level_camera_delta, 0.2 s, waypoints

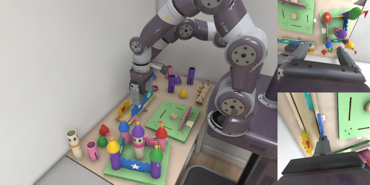R -20 672 834, -2 100 0, 85 1 -52, 3. L 0 478 635, 0 100 0, -52 0 -86, 94. Base. Camera 784, -2 59 81, 100 3 0

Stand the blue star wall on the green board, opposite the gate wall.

R588498498501500499497 L501500500500500500500 B500500500
